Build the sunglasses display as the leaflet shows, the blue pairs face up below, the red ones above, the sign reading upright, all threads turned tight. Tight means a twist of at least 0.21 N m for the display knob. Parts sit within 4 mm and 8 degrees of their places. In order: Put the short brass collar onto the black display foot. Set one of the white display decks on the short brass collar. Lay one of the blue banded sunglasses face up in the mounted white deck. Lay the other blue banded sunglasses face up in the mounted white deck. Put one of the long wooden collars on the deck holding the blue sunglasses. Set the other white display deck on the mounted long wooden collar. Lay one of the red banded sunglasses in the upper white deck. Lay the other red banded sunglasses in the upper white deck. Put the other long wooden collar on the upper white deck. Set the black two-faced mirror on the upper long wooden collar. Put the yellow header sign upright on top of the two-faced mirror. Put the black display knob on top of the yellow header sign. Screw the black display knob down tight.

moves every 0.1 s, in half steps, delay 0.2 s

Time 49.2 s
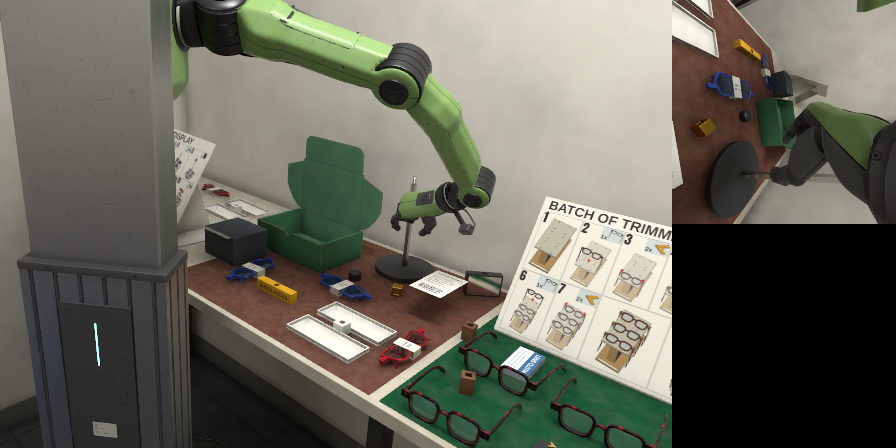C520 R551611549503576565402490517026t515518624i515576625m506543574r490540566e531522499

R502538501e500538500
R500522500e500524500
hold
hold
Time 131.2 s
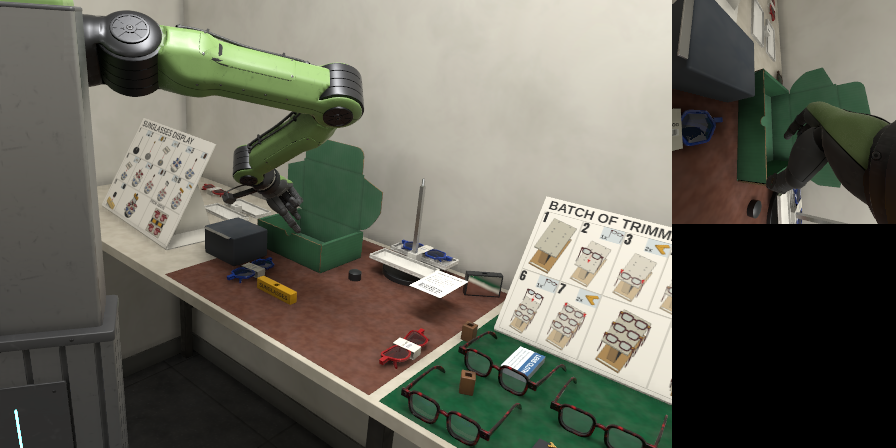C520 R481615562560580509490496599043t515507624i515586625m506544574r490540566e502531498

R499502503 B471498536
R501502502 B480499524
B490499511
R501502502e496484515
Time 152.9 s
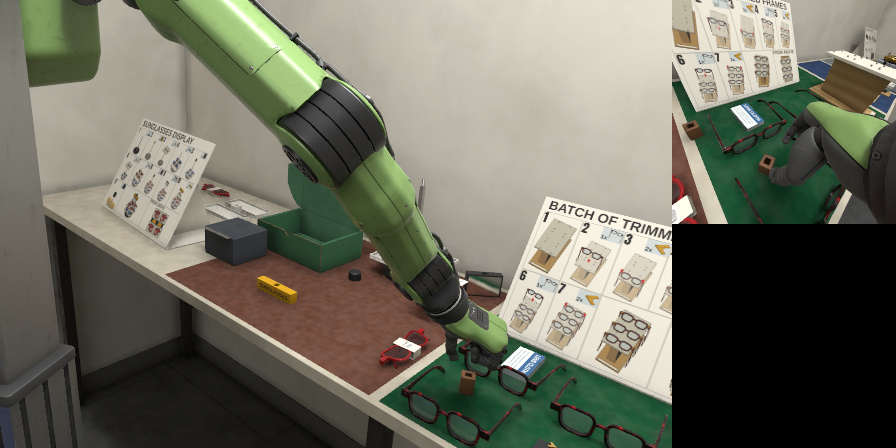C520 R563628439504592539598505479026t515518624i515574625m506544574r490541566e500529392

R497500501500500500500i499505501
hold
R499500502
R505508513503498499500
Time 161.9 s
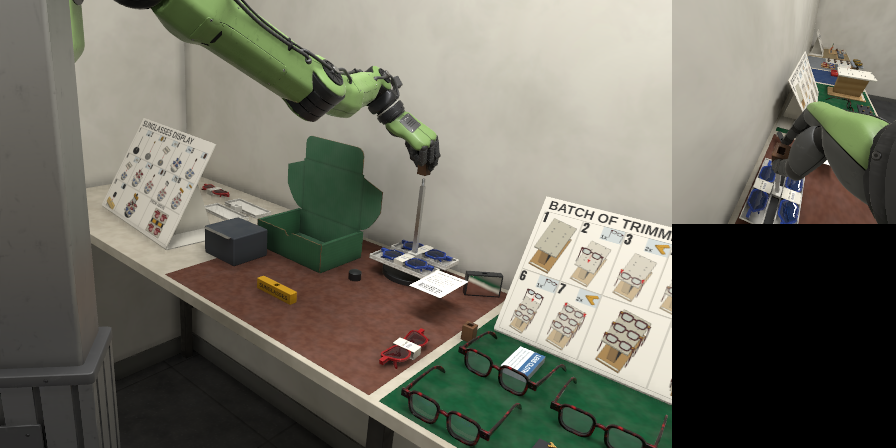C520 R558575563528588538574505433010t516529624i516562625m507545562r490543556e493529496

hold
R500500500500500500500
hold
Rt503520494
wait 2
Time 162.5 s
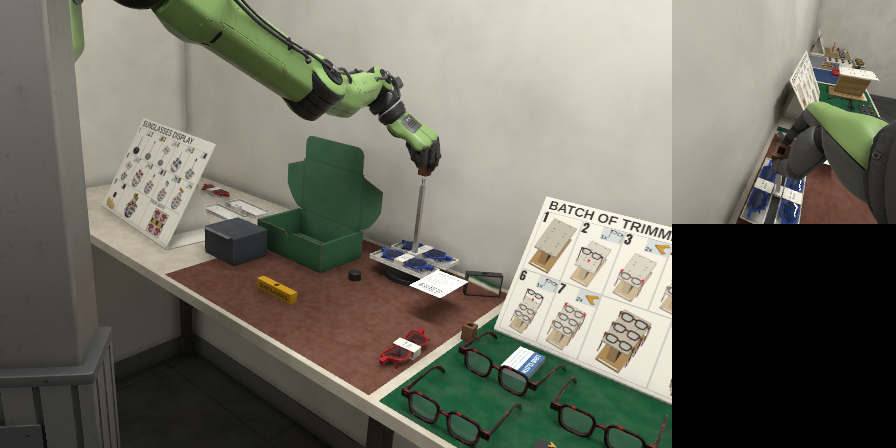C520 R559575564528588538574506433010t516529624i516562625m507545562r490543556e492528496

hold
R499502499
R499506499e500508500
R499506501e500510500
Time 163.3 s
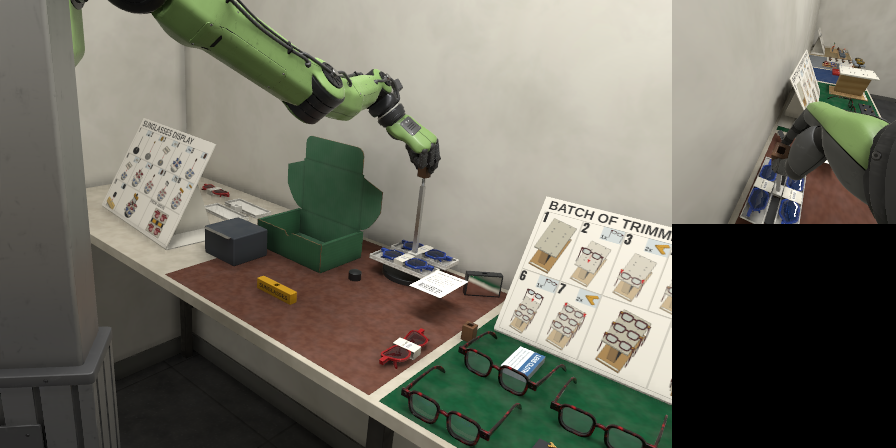C520 R558577564528588538574506433010t517529624i516562625m507545562r490543556e492530496

R500508500e500510500
R500508500e500508500
R499510499e500510500
R499510499e500512500
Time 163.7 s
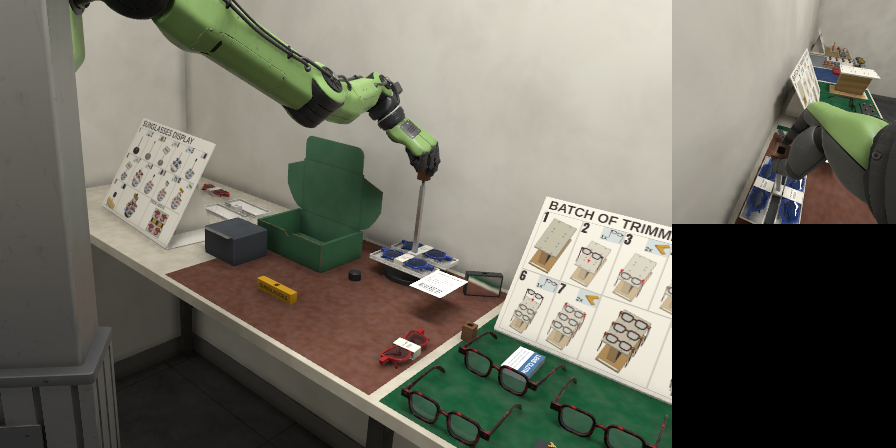C520 R559579564528588538574506433010t517529624i516562625m507545562r490543556e492532496

R499508501e500510500
R500508500e500510500
R500508500e500508500
R500508500e500508500
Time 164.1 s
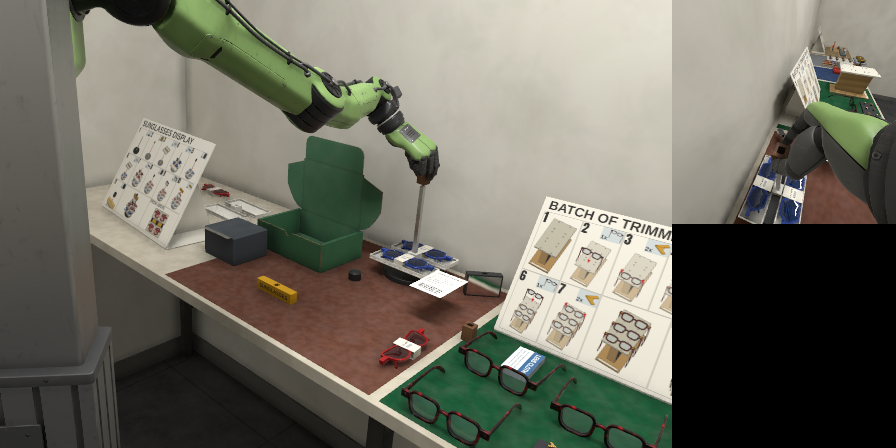C520 R558581564528588538574506433010t517529624i516562625m507545562r490543556e492535496

R500508500e500508500
R499508499e500508500
R499506501e500506500
R499506501
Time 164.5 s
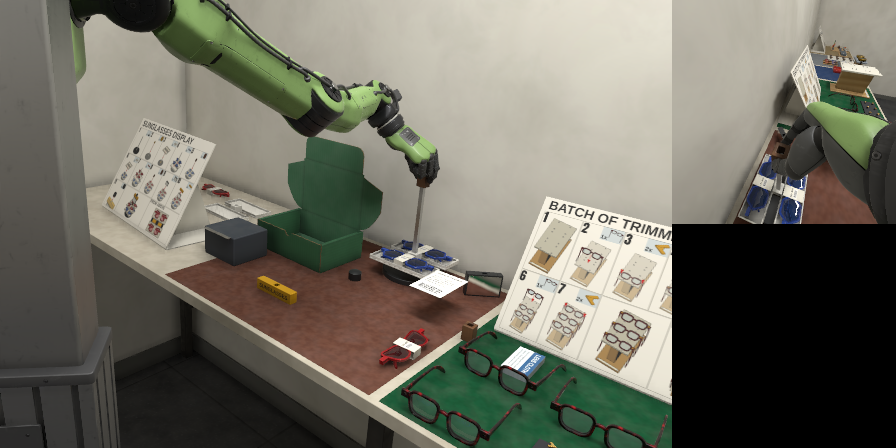C520 R559583564528588538574506433010t517529624i516562625m507545562r490543556e492536496

hold
R500504500
hold
hold
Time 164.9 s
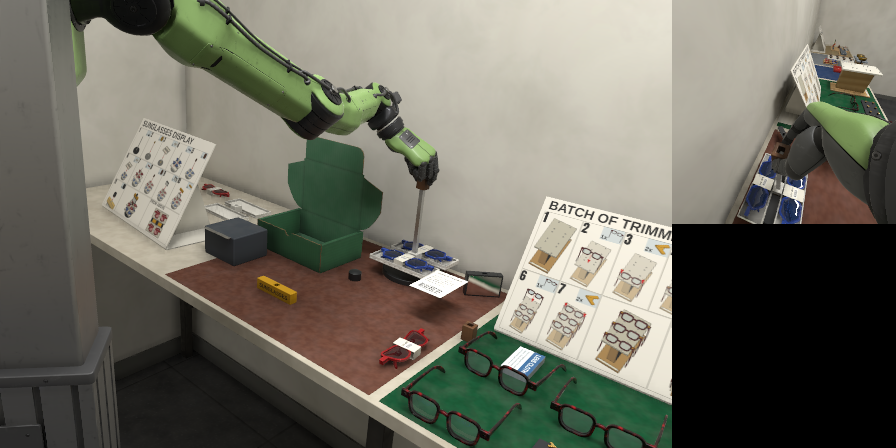C520 R559584564528588538574506433010t517529624i516562625m507545562r490543556e492537496

hold
R499502501e501508499
R499510501e501516499
R500522500e500524500
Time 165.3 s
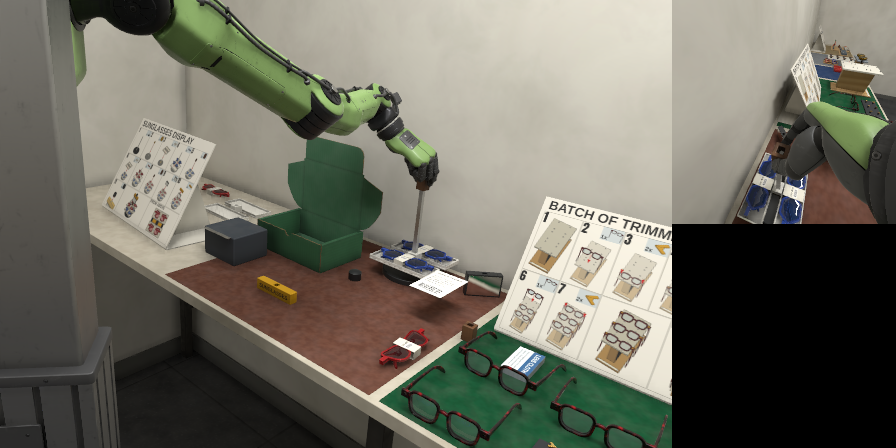C520 R559584564527588538574506433010t517529624i516562625m507545562r490543556e492537496

R500534500e500534500
R499546501e500542500
R499554501e497546500
R500552500e497546500
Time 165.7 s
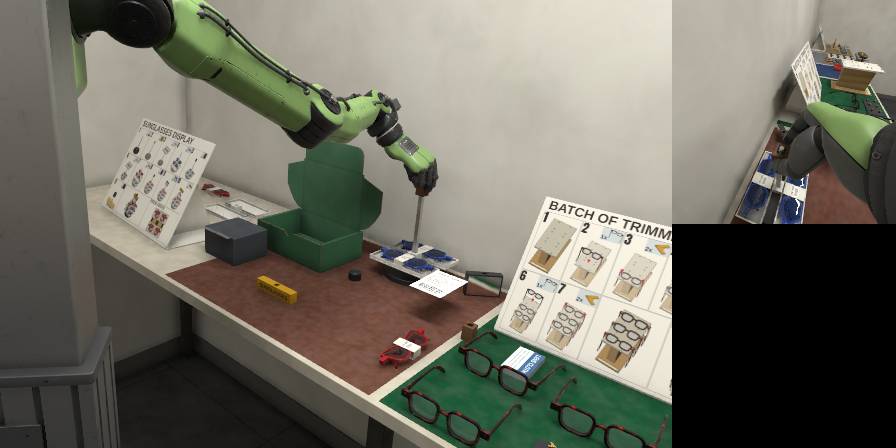C520 R558589563528588538574506433010t517529624i516562625m507545562r490543556e492542496

R500548500e500544500
R499546501e500544500
R499542501e500544500
R499544501e500544500
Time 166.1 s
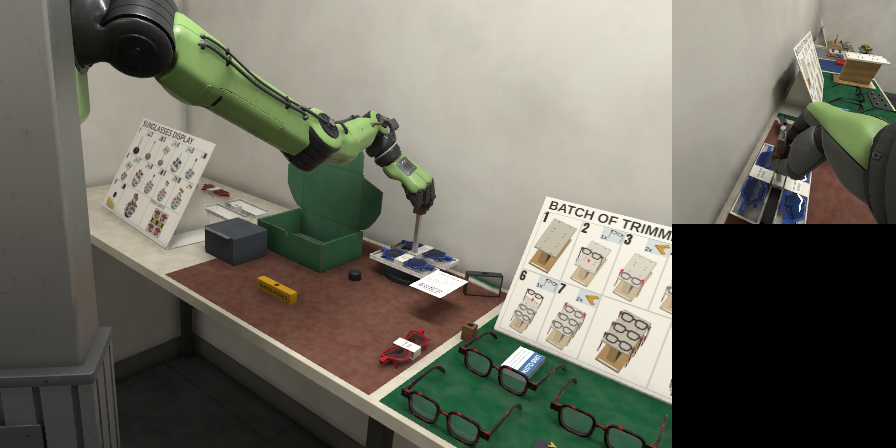C520 R558601563527588539574506433010t517529624i516562625m507545562r490543556e492553496

R500542500e500542500
R499542501e500542500
R499544501e500542500
R500544500e500544500
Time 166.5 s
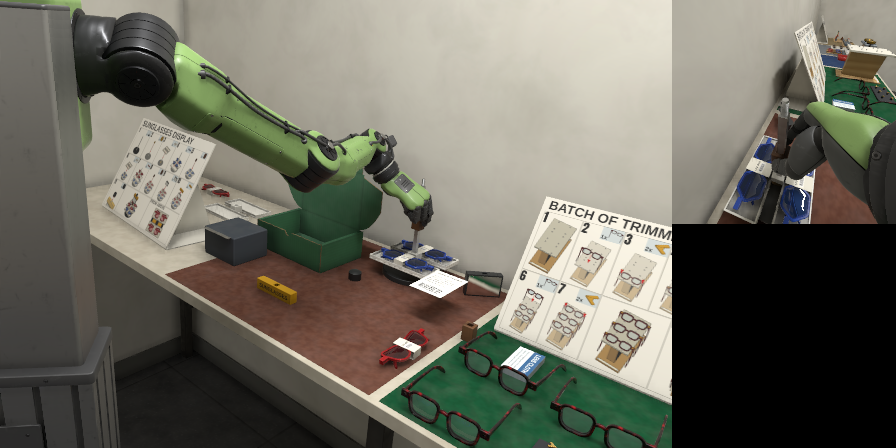C520 R558612563527588538574506433010t517529624i516562625m507545562r490543556e492565496

R501544501e500544500
R500538503e500542500
R499528501t501519493e503538500
R500514500e501522499
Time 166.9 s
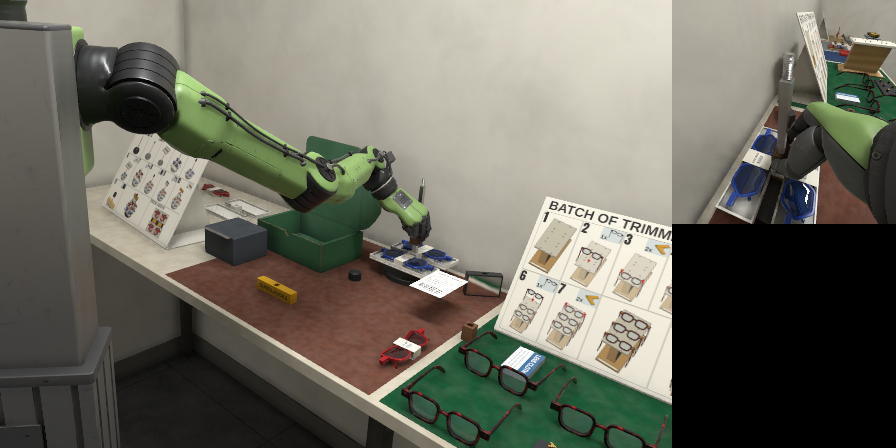C520 R558620564527588539574506433010t517529624i516562625m507545562r490543556e492572496

hold
hold
hold
hold
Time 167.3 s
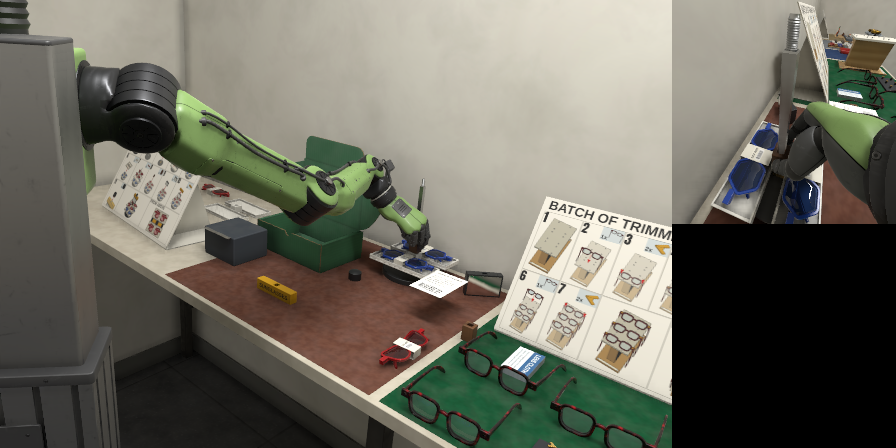C520 R559624564528588538574506433009t516529624i516562625m507545562r490543556e493577496

Rt502515496i502485495
Rt501506499i501494499
Rt500499500i500501500
Rt500498500i500502500
Rt500497500i500503500
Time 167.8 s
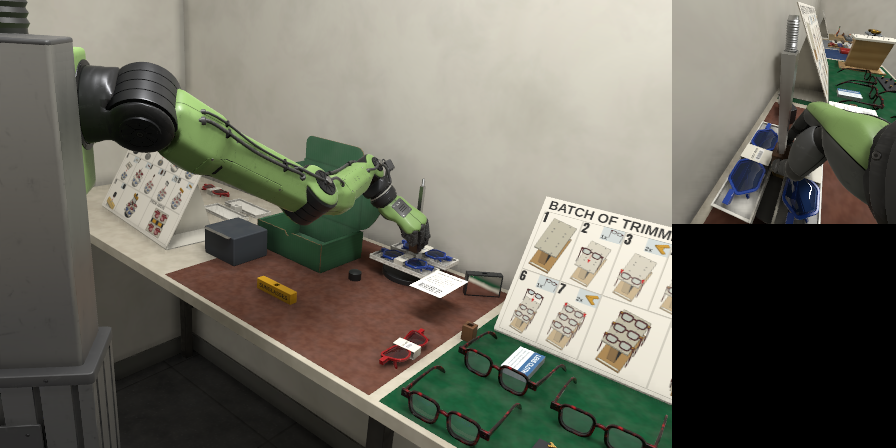C520 R559624564528588538574506433010t516529624i516563625m507545562r490543556e493577496

Rt500496500i500504500
Rt500494500i500507500m500499505r500499504
Rt499496500m500499506r500499505
Rm500500506r500499505
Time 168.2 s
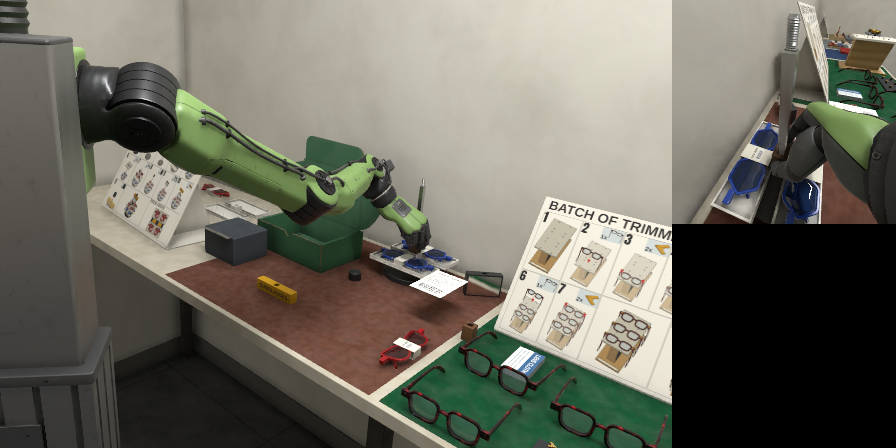C520 R559624564528588538574506433015t516525624i516566626m507545562r490543556e493577496

Ri499501500m500500506r500499505
Rm499500505r500499505
Rm499499504r500499504
Rm500500502
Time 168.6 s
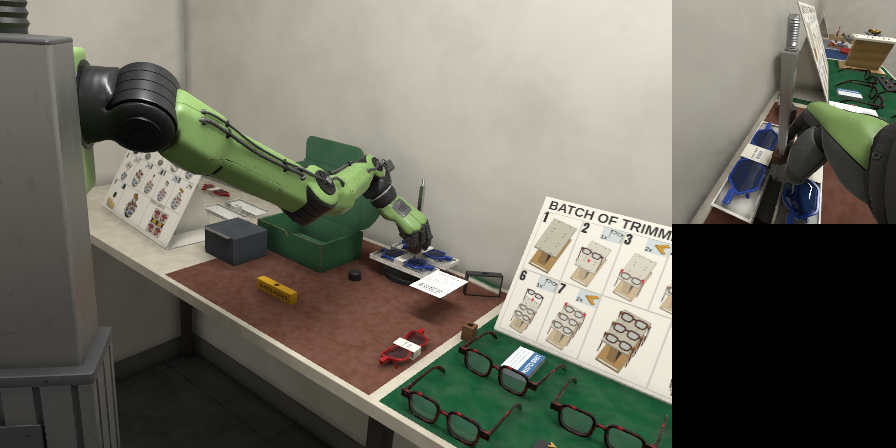C520 R559624564528588538574506433022t515522624i515572626m507544570r490541562e493577496

hold
Rm500500501
hold
R500492500e500492500
R500478500e500478500
R499464499e500466500
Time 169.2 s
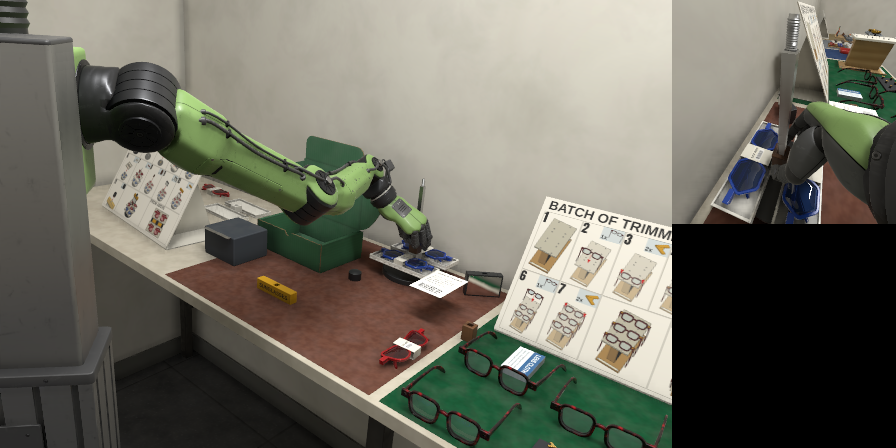C520 R559624564528588538574506433022t515521624i515572626m506543574r490540566e493577496

R499452499e501458499
R499446499e501456499
R500450500e500456500
R500454500e500458500
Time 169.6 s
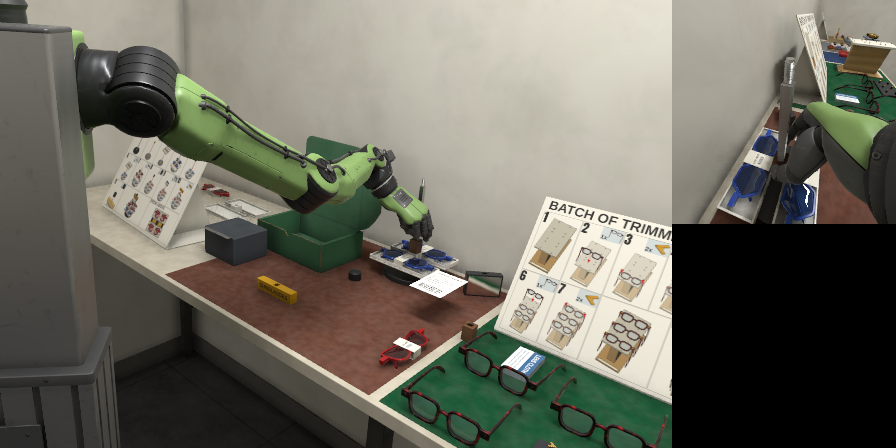C520 R559617564528588538574506433021t515521624i515572626m506543574r490540566e493570496

R499458499e500458500
R499458499e500458500
R499464499e497460500
R500478500e497470500
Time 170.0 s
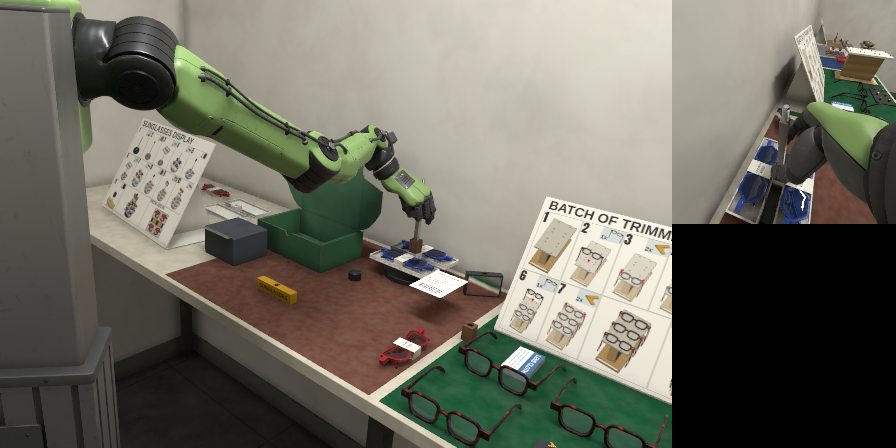C520 R559605564528588538574505433021t515521624i515572626m506543574r490540566e493558496

Re497488500
R499500501
hold
hold
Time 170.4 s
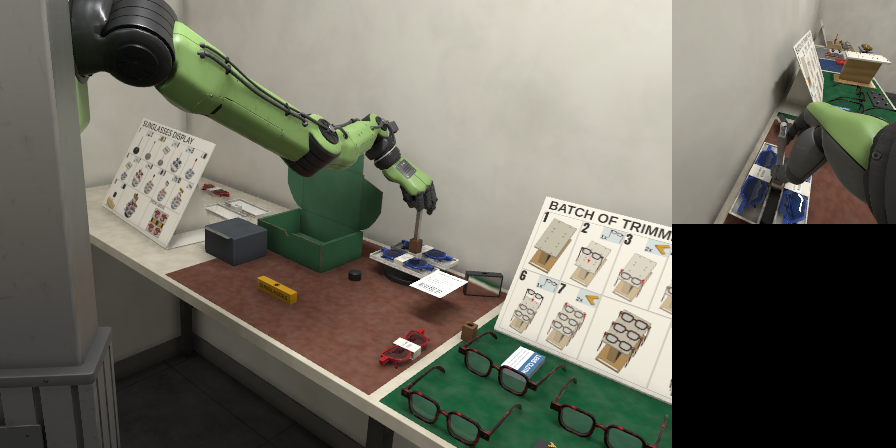C520 R558601564528588538574506433021t515521624i515572626m506543574r490540566e492554496

hold
R488492484493498495500
R474486467484496490500
R463480452478494487500
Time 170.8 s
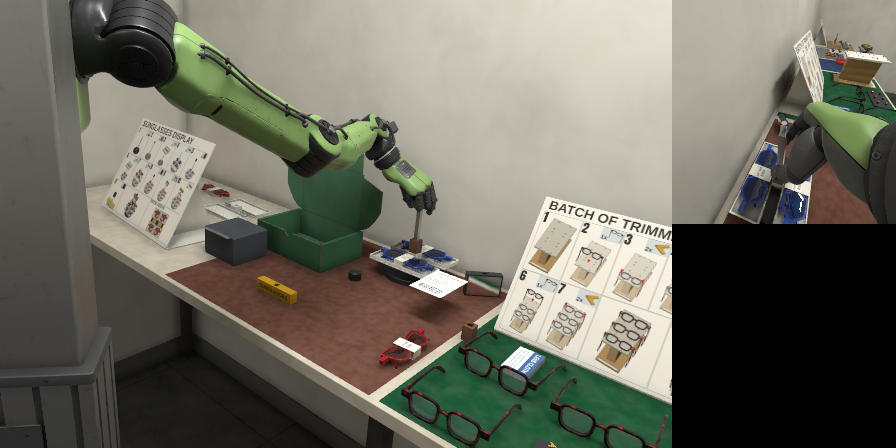C520 R557601562529589536575503433021t515521624i515572626m506543574r490540566e493555494

R457470442477492483500
R453456440479490479500
R451442445483486475500
R453424459489478470500
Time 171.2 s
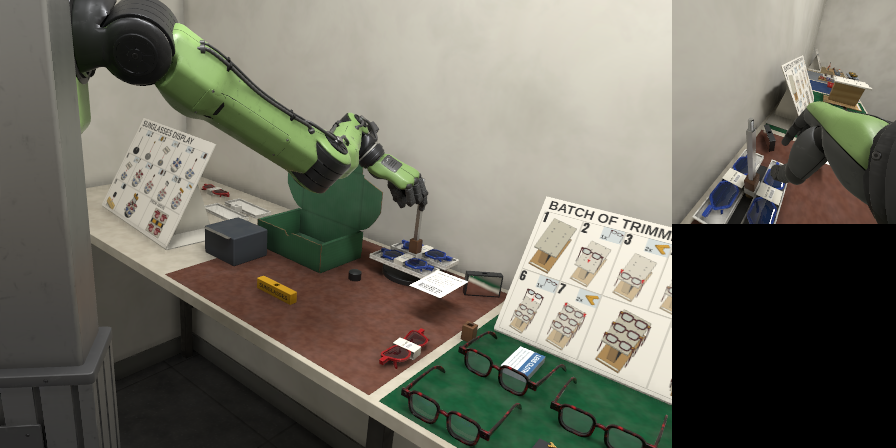C520 R550596552537589525577486438021t515521624i515572626m506543574r490540566e497558485

R453410477498470467500
R446406499505464469500
R434412516509458474500
R417428517510456481500
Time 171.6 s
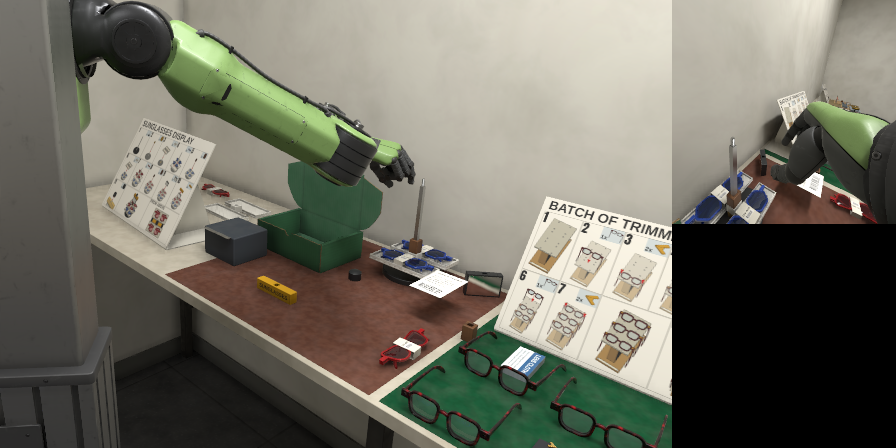C520 R540578545552580530581464454021t515521624i515572626m506543574r490540566e506551471

R403450511508456488500
R395472496502458493500
R398490481499462499500
R414500472496472501500
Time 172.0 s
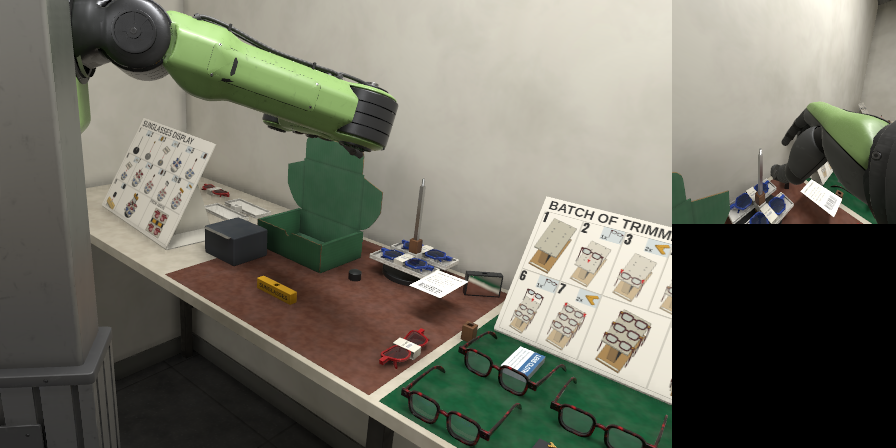C520 R521564548549570551587455479021t515521624i515572626m506543574r490540566e514535467

R434504470494480502500
R463504482497488503500
hold
hold
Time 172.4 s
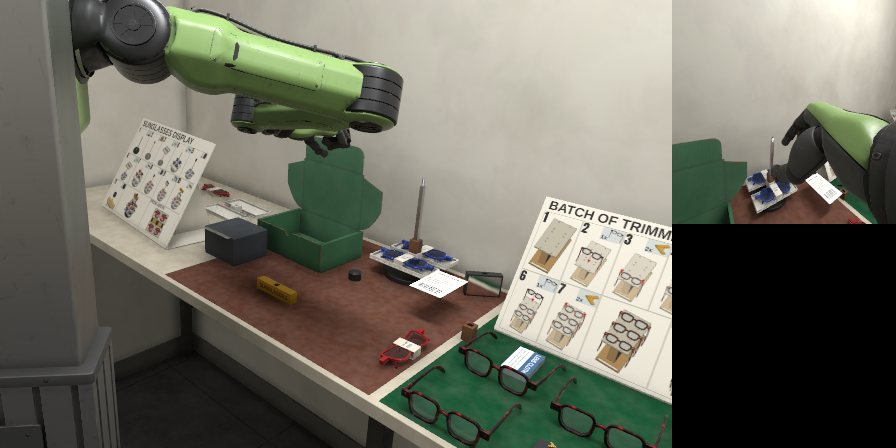C520 R504564542538572558589455498021t515521624i515572626m506543574r490540566e516528466

hold
hold
B508500500
B522500499
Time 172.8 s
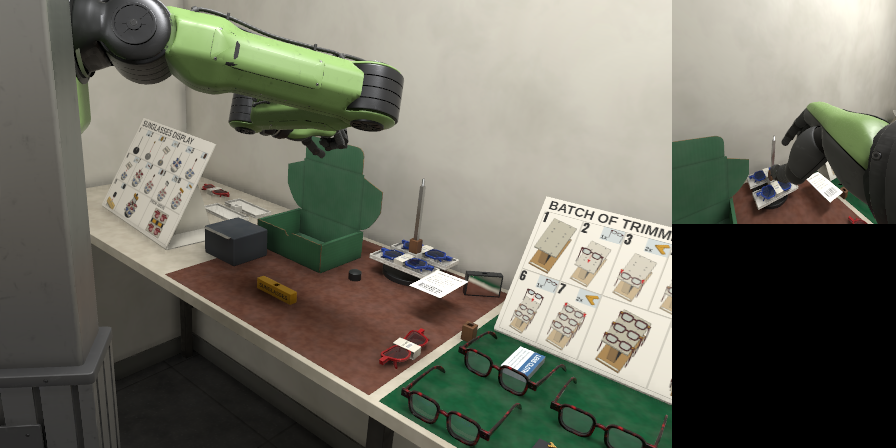C520 R503564542538572558589455498021t515521624i515572626m506543574r490540566e516527466

R498502507 B537500498
B548500497
B554500497
B556500497
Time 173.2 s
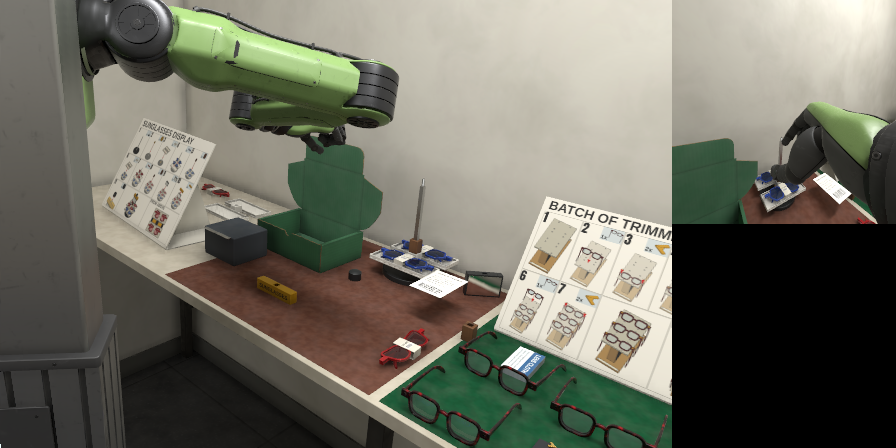C520 R502564552537572558589455498021t515521624i515572626m506543574r490540566e514527475

B554500497
B547500497
B535500497
B520500498
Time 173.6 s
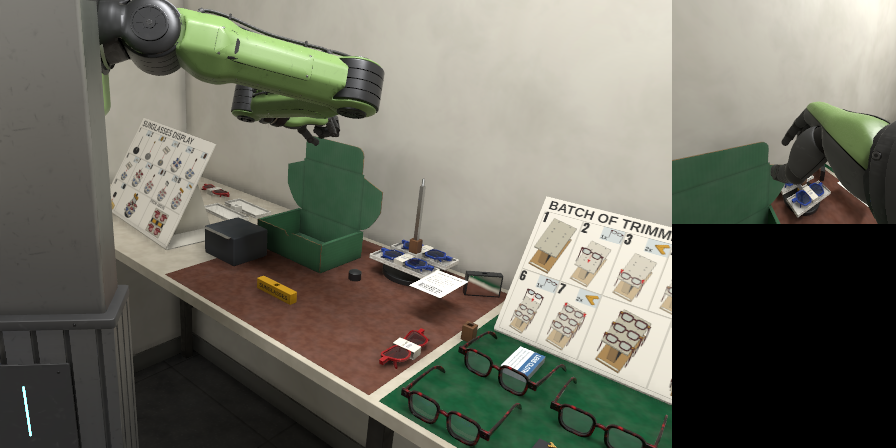C520 R499564578538572557589455497021t515521624i515572626m506543574r490540566e510527502

B509500502
B511500514
R500498494500500500500 B523501530
R496502511 B538501547
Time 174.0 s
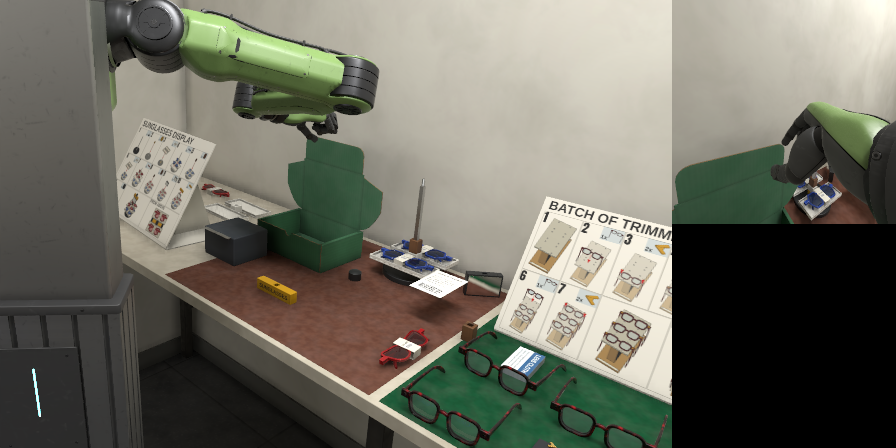C520 R497564585537572558589455498021t515521624i515572626m506543574r490540566e509527510

B549502557
B555503565
R496498501500500500500 B556503566
B552503561
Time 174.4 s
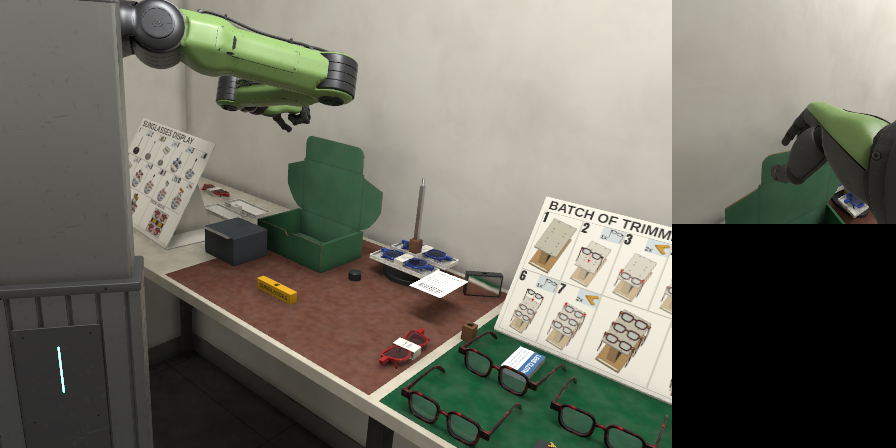C520 R476565617529573562589455511021t515521624i515572626m506543574r490540566e501528537

B544502552
B533501539
B520501523
R505498491
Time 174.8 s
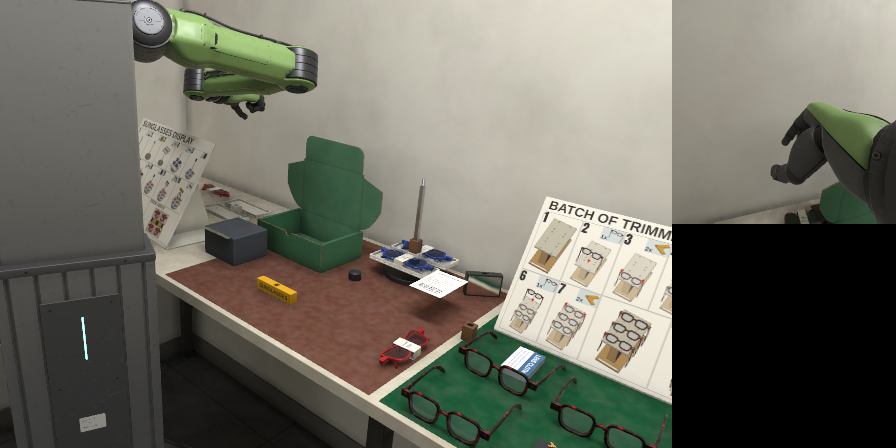C520 R441565654517573566585455527021t515521624i515572626m506543574r490540566e478528585

hold
hold
hold
hold
